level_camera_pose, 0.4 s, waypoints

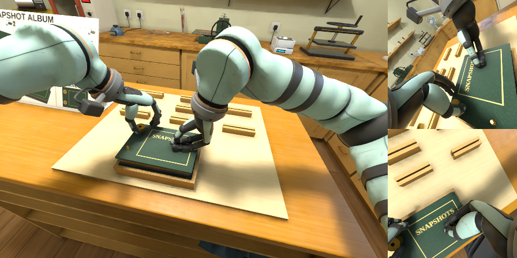R -26 256 236, -79 62 -1, 62 79 1, 0, tips 13 33 104, 20 41 105, 4 37 103. L -107 252 288, 0 100 -1, -75 -1 -66, 30, tips 16 -17 105, 20 -60 105, 5 -59 105. Base. Head -10 23. Camera 334, 4 66 75, 100 -6 0
R494564309421562499562579501000t500500500i500500500m500500500 L473563322500600499425499434030t500500500i500500500m500500500 B500500500 E500500

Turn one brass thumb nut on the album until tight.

R493565309421561499561579501000t501503499i499498499m501504502 L465563324500600499425500434029t496499500i500499501m500499500
